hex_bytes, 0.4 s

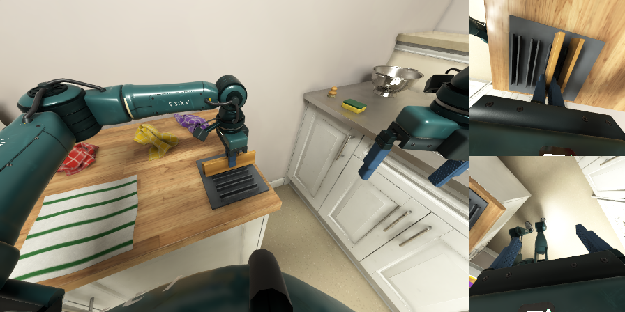R 300 234 208, 1 100 0, 99 -1 -13, 110. L -10 360 375, -1 100 1, -37 -1 93, 7. Base. Head 8 42. Camera 583, 0 67 74, 100 0 0

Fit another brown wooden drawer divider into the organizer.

80080080080080080000093690C57281480C76FFF1800800800800800
